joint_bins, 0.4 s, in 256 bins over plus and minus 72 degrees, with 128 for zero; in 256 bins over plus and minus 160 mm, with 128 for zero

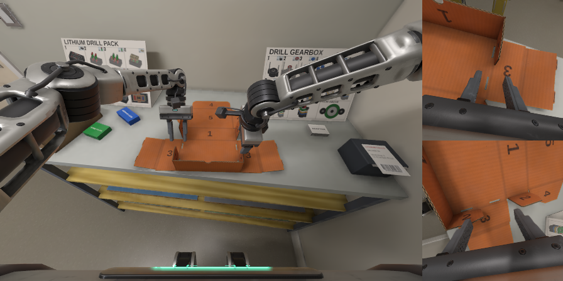R joints 111 29 -125 116 -103 59 0, 431 -108 956, 30 0 -95, 95 -1 30, 77. L joints 87 10 -115 45 -57 99 -150, 471 126 918, -55 1 -84, 2 100 0, 40. Torso joints 454. Base. Head 0 50. Camera 116 0 1323, 64 0 -77, 0 -100 0

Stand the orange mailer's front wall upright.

127 128 128 125 128 127 126 181 128 118 129 104 118 117 116 93 128 128 128 128 128 128
